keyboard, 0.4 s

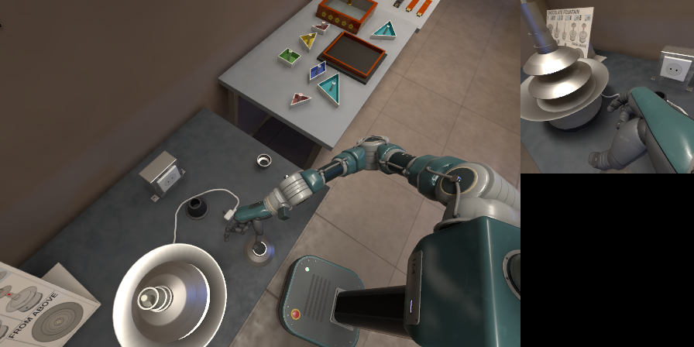R 6 728 154, -18 73 -66, -96 0 26, 48, tips 15 4 124, 15 90 126, 6 44 74, -10 40 66, -21 39 59. Base. Camera 898, 7 88 46, 100 -8 0

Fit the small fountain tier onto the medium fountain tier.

> d56 f58 w30 e3
